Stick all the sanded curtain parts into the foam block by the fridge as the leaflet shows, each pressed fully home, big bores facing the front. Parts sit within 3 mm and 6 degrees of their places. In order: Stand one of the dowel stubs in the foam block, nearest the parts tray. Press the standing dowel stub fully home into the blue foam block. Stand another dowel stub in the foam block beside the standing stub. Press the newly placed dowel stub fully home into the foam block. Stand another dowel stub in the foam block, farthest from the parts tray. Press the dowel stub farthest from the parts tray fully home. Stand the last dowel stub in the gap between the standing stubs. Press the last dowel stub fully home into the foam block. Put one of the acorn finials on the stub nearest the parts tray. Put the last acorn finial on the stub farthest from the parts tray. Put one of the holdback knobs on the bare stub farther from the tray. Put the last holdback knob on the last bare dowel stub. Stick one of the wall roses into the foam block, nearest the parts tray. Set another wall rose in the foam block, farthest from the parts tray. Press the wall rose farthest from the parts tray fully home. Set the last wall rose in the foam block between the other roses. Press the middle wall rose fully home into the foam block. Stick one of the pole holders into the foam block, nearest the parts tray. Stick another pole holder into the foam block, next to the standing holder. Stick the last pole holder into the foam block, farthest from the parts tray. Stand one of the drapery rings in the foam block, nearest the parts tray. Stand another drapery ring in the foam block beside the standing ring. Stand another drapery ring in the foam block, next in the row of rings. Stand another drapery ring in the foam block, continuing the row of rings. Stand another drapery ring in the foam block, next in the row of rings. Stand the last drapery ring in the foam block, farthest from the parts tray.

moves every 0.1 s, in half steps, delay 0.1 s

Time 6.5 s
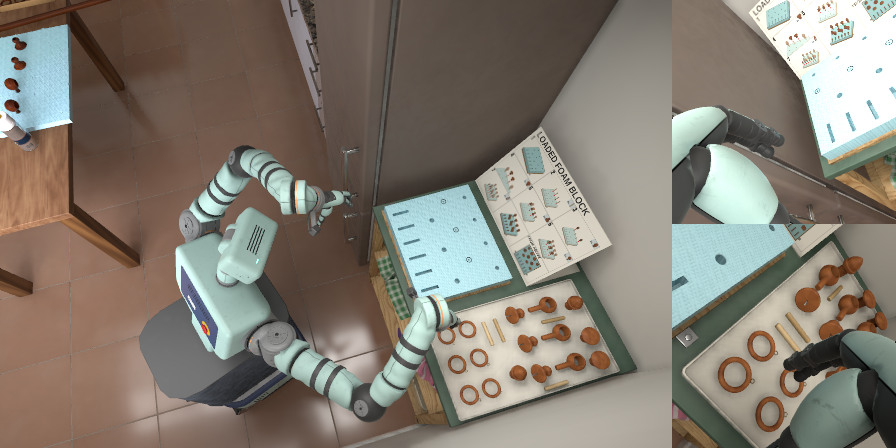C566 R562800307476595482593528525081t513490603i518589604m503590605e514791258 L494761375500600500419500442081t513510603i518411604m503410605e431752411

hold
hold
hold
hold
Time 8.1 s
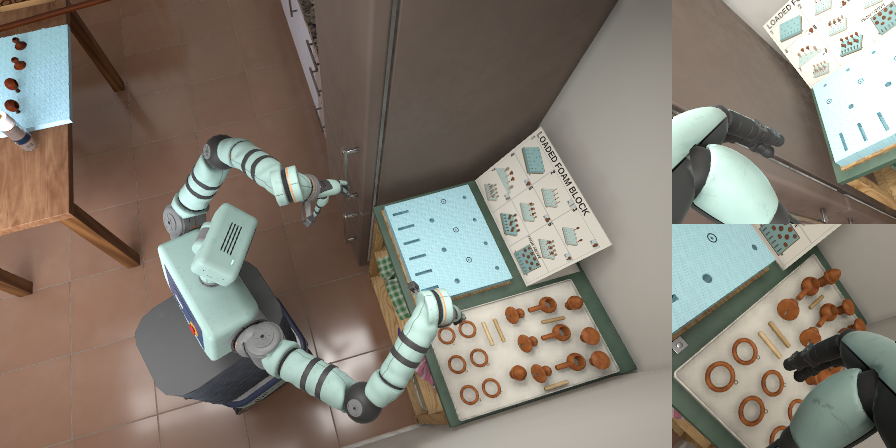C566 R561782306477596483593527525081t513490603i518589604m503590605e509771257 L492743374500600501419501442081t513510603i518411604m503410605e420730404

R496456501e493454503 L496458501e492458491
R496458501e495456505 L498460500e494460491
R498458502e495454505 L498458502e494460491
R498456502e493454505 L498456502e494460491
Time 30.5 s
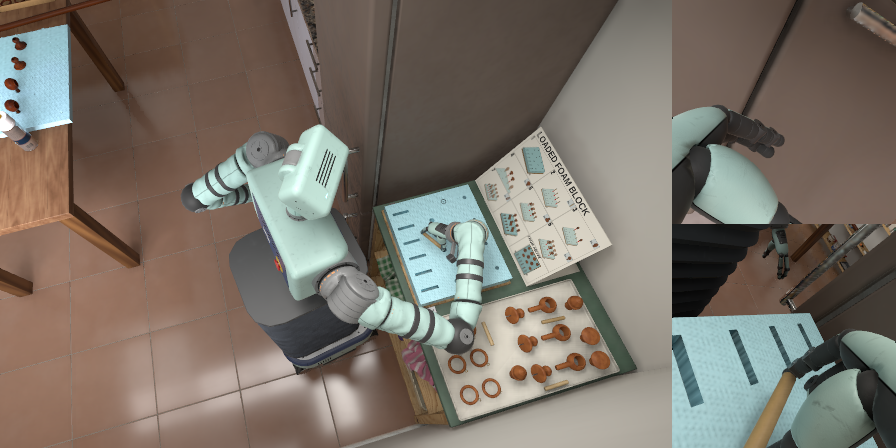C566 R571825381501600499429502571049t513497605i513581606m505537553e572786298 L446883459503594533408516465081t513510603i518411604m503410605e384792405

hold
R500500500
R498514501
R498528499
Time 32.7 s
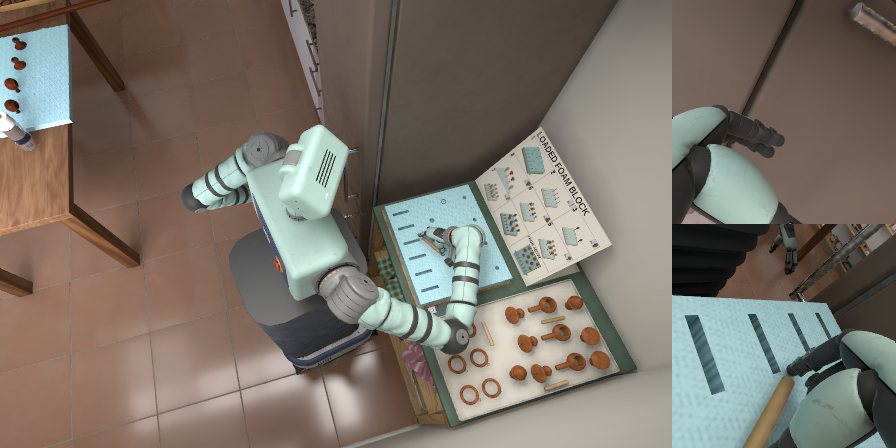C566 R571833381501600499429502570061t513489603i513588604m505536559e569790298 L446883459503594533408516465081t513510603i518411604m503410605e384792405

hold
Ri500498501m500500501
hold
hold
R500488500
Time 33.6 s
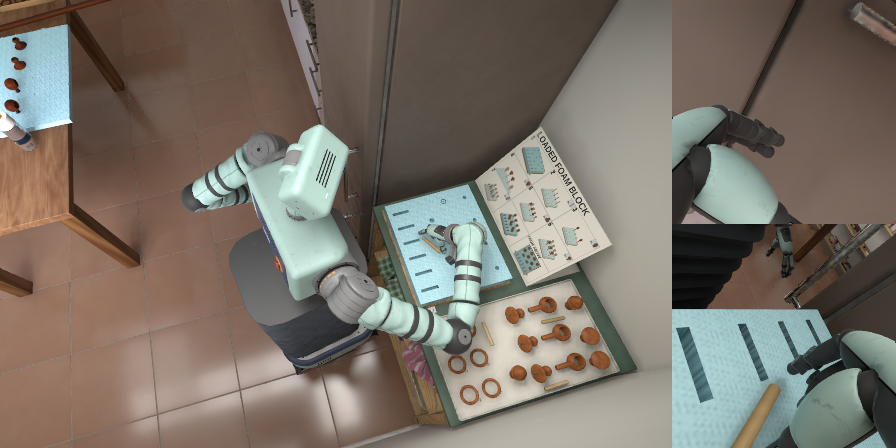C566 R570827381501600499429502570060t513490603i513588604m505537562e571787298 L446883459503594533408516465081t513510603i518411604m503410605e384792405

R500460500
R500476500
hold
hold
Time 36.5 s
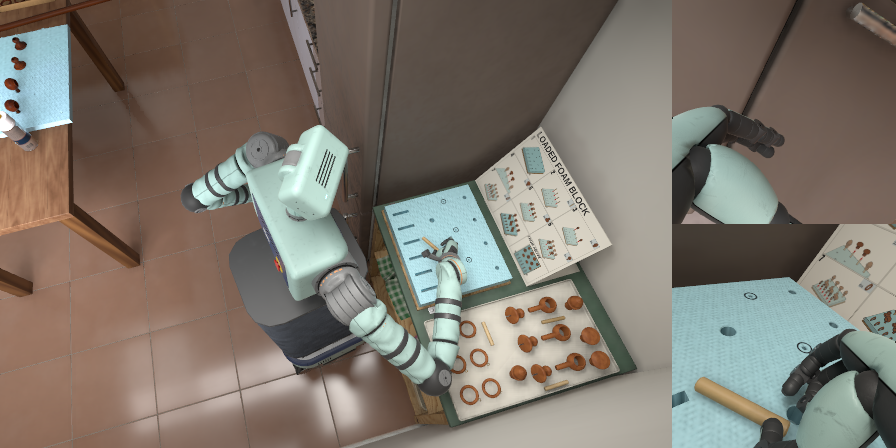C566 R575831376467588534571500571012t514522591i515557591m505536563e556791273 L446883459503594533408516465081t513510603i518411604m503410605e384792405

R500526500498500499500
R500512500
hold
hold
Rt500503500i500498500
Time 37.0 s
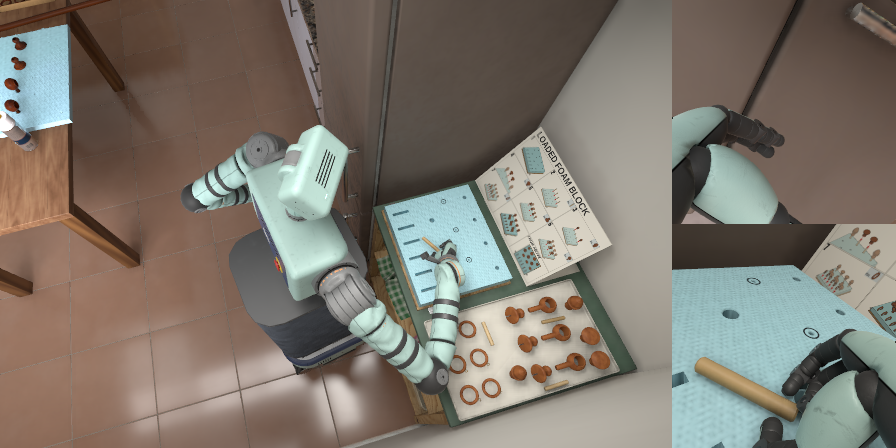C566 R576836376467589533571500571012t515522590i515557591m505536563e555794274 L446883459503594533408516465081t513510603i518411604m503410605e384792405

Rt500505500i500496500
Ri500496500
Ri501496500
Ri501496500
Ri500496500
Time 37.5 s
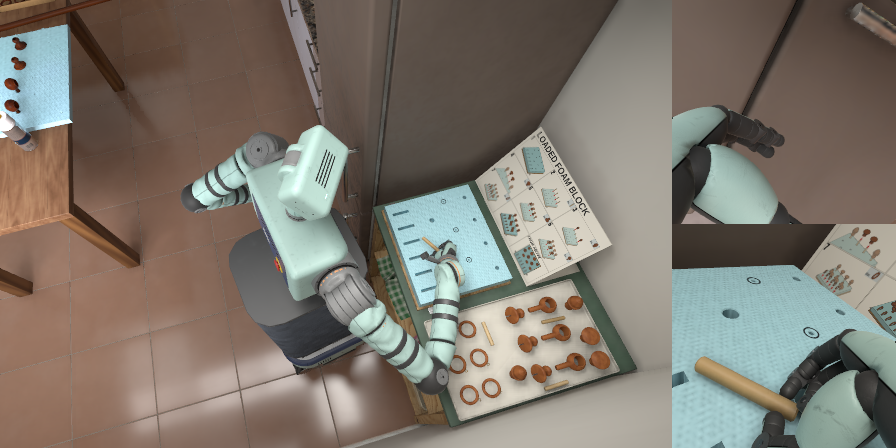C566 R576836376467589533571500571005t515526590i515552591m505536563e555794274 L446883459503594533408516465081t513510603i518411604m503410605e384792405

Rt499502500i500496500
Rt499503500i500496500
Rt500499500i500499500
Rt500501499i500498499m500500498
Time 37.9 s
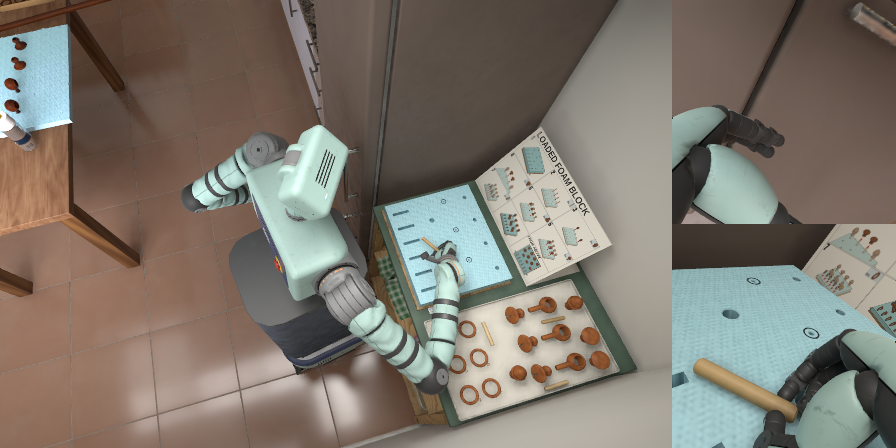C566 R576836376467589533571500571003t515527590i515549592m505536563e555794274 L446883459503594533408516465081t513510603i518411604m503410605e384792405

Rt500503498i501497498m500500497
R500492500
R500484500t500504499i501496499m500500497
R501480502t500502500i500498500
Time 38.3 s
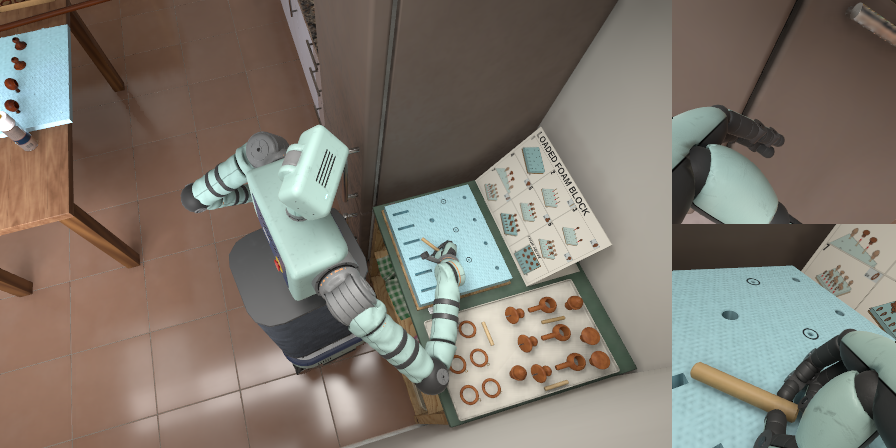C566 R576835376467589533571500571002t515528590i516548591m505536560e555794274 L446883459503594533408516465081t513510603i518411604m503410605e384792405

R499480502m500500497
R498486501i500498499
hold
hold
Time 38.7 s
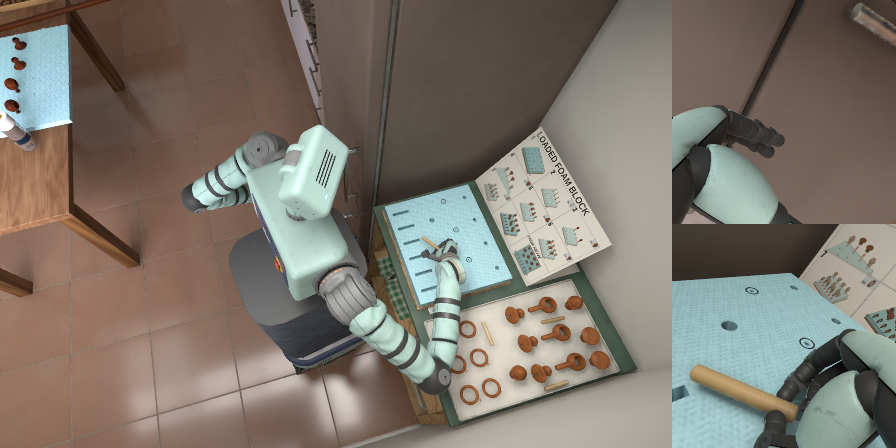C566 R575832376467589533571500571003t515527590i515548592m505537557e556792274 L446883459503594533408516465081t513510603i518411604m503410605e384792405

hold
R504474499499500498500
R510448497496496493500
R522432496485488483500
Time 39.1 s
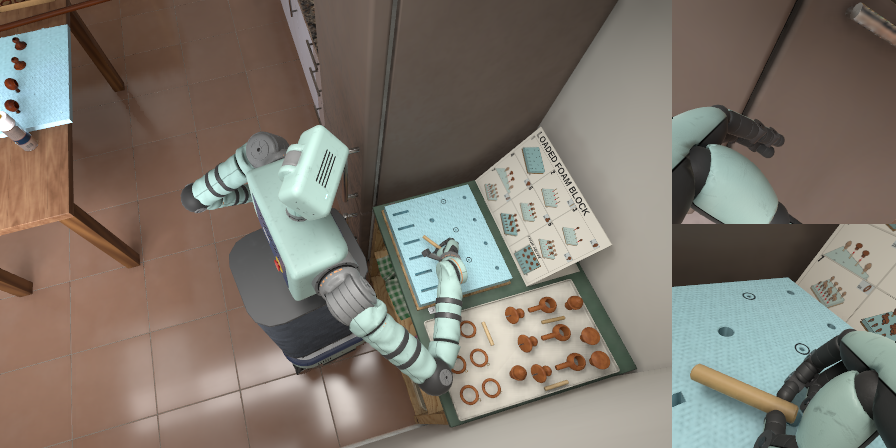C566 R576829376468589532570500571003t515527590i515548592m505537557e556791274 L446883459503594533408516465081t513510603i518411604m503410605e384792405

R537430492476482471500
R547442490472478464500
R551462489473476460500
R552478486474474455500
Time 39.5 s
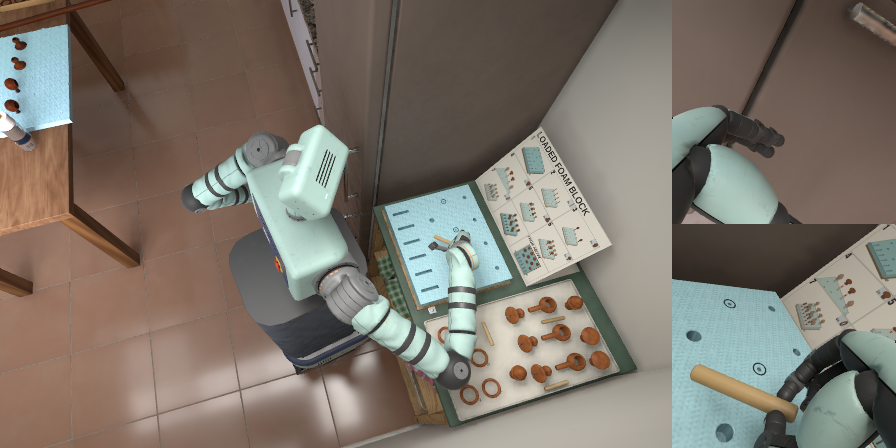C566 R586816373487598512559498581003t515527590i515548592m505537557e565779276 L446883459503594533408516465081t513510603i518411604m503410605e384792405

R550488487474474455500
R548494485478478456500t501503499
R540498487483480461500i501497498
R523498494490488478500m500501499
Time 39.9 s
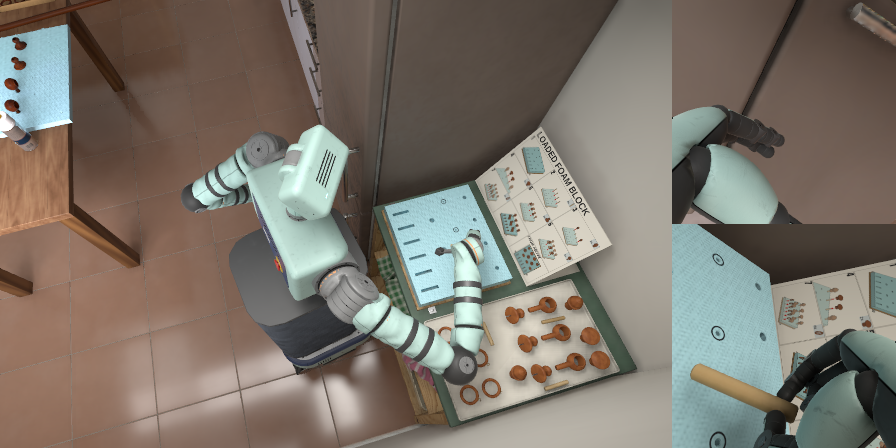C566 R598814370520598495542496591002t515527590i515548592m505537557e568774278 L446883459503594533408516465081t513510603i518411604m503410605e384792405

R508498498496496493500t501504498i501496498m500501498
R500498500499500498500t500502499i500498499
Rm500499500
hold
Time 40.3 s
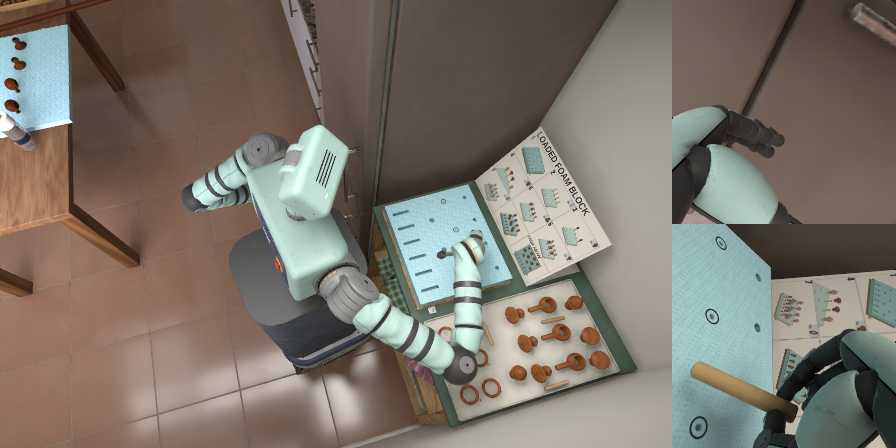C566 R600814369527596493539496592003t515527590i516548591m505537555e568774278 L446883459503594533408516465081t513510603i518411604m503410605e384792405

Rm500500502e498508501
Re489536505
Re480566511
Re474578519
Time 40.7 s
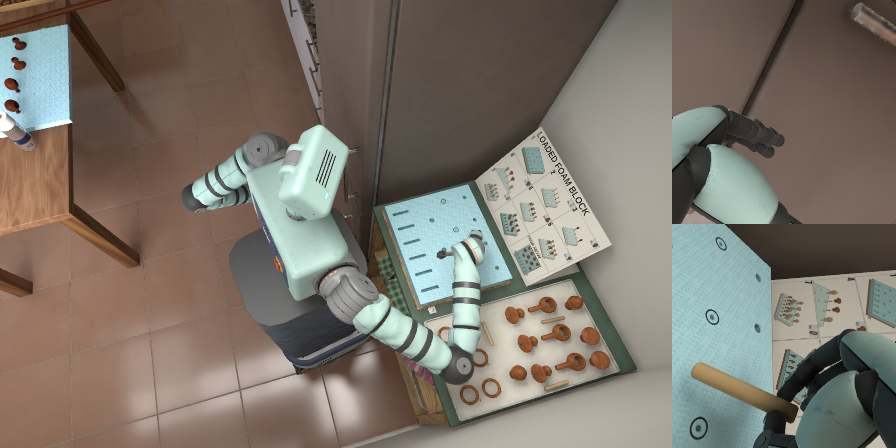C566 R600814369526596493539496592003t515527590i516548591m505537557e567778279 L446883459503594533408516465081t513510603i518411604m503410605e384792405

Re470582527
Rt501503499e466580534
Rt501504499i500497499m500500499e469564533
Rm500500498
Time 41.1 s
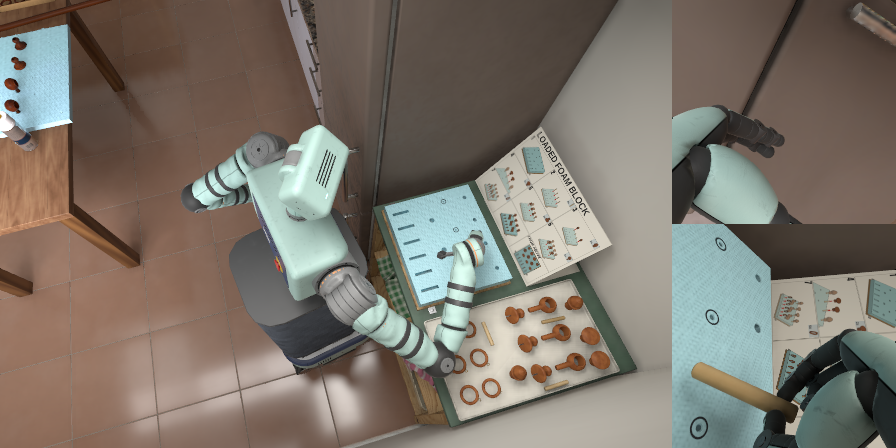C566 R600814369526596493539496592003t515527590i516548591m505537557e560795284 L446883459503594533408516465081t513510603i518411604m503410605e384792405

hold
Rt500502499i500498499
Rt500501499
Rm500500501
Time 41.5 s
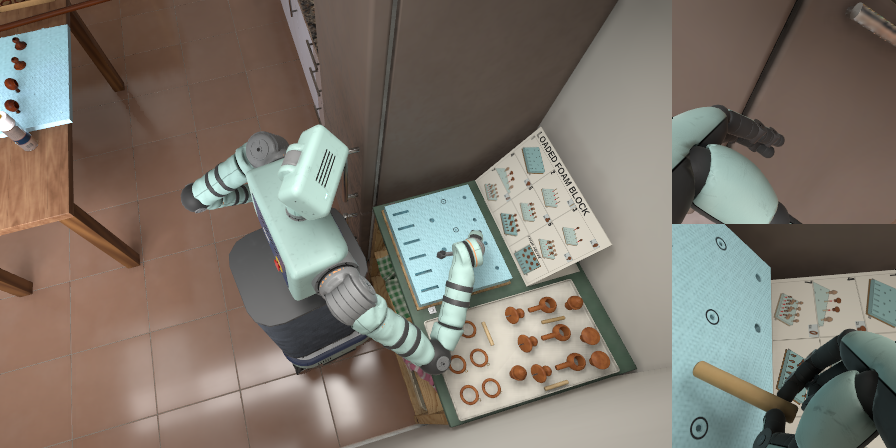C566 R600814369526596493539496592003t515528590i515548592m505537555e559799287 L446883459503594533408516465081t513510603i518411604m503410605e384792405

R511496495497494488500
R528498490491486473500m500500502
R538500486488480462500
R543500482488478456500
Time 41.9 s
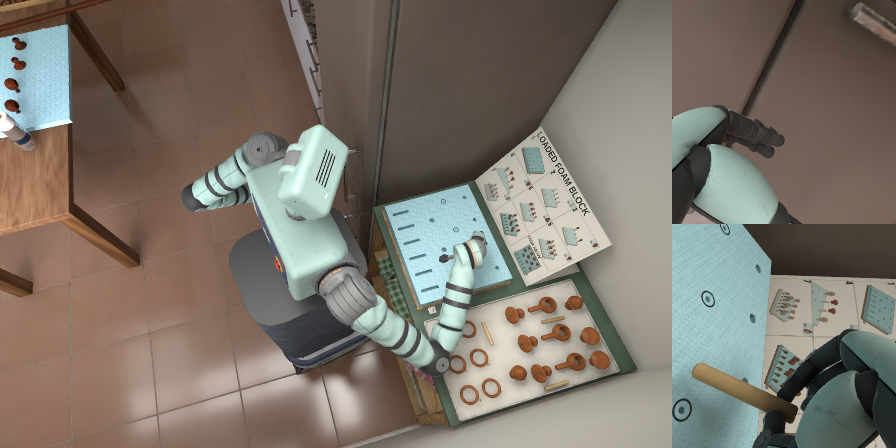C566 R605814368540591491531496595003t515527590i515548592m505537556e558799286 L446883459503594533408516465081t513510603i518411604m503410605e384792405

R547500481490478453500t500503499i500497499
R549502481491476453500t501504499i501496498m500500499e476508473
R547504481495476452500e474508472
R547504481498478453500t501505499i501496498m500500498
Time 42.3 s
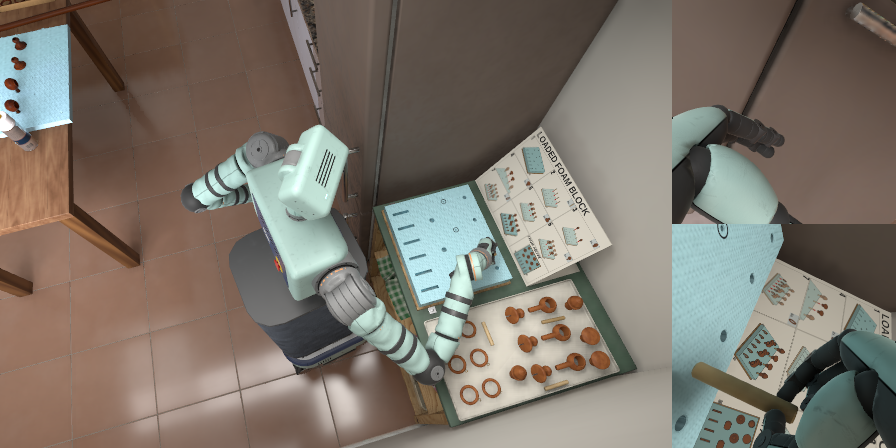C566 R616815364570571495512495599002t515528590i515548591m506537556e554800280 L446883459503594533408516465081t513510603i518411604m503410605e384792405

R540510485498482461500t500505498m500500498
R525516491499488473500m500500498
R511514495501494487500m500501498
R504504499501498496500t500503499
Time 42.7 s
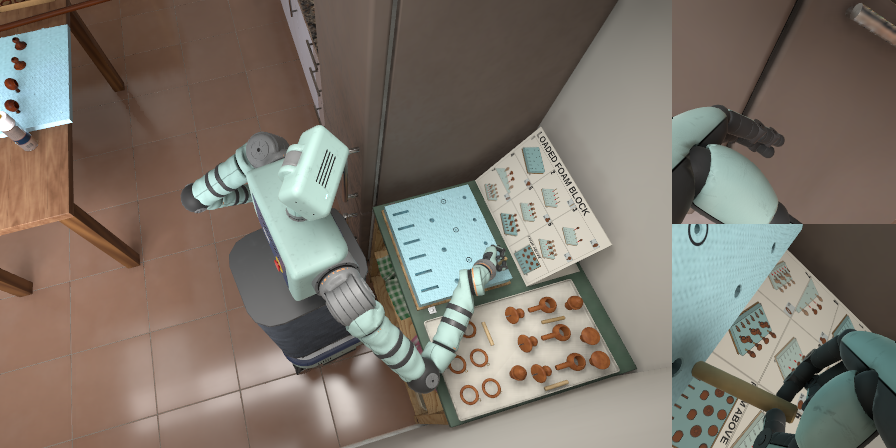C566 R624817361586551503499495600002t515528590i516548591m506537554e550800275 L446883459503594533408516465081t513510603i518411604m503410605e384792405

Rt500502499i500498499m500500501
Rm500499502
Rm500499503
R498502501498500499500t501503499i501497499
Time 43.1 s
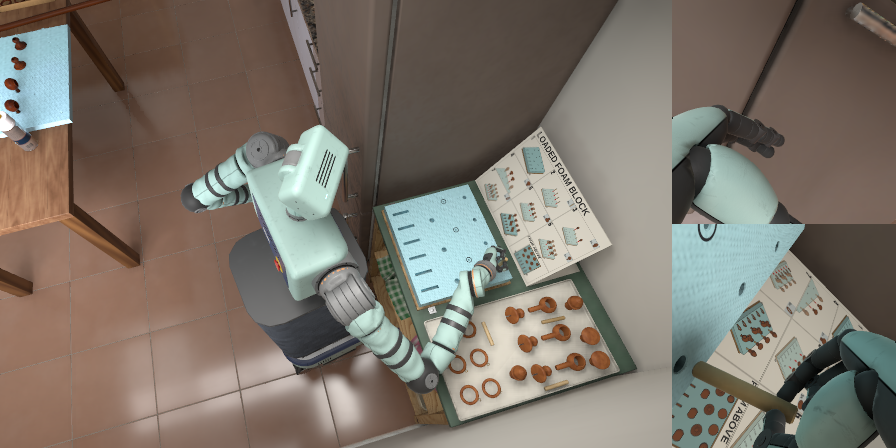C566 R625817361586550504499495600003t515528590i515548591m506537555e550801275 L446883459503594533408516465081t513510603i518411604m503410605e384792405

R499508502495500495500
R499506502t500504498i500496498m500500499
Ri500496498
hold
